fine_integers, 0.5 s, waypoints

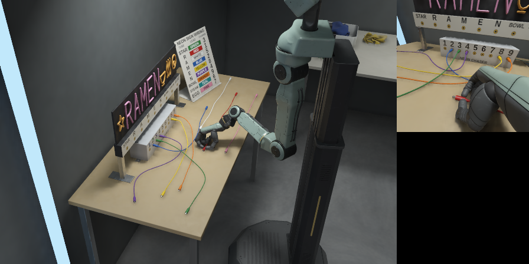R 450 -162 849, 19 46 -87, 95 -32 3, 0, tips 22 42 128, 25 67 130, 8 52 83, -14 49 74. Base. Camera 323 1687 2305, 7 -81 -59, -100 -9 0
45046,-16207,84868,-22688,-16452,-6255,0,2233,4184,12801,2464,6687,13028,798,5246,8285,-1376,4857,7366,0,0,0

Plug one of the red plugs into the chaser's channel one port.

45245,-16054,86285,-22750,-16504,-6207,5,2244,4435,12712,2480,6435,12916,795,5258,8021,-1376,4965,7069,-1,0,-6
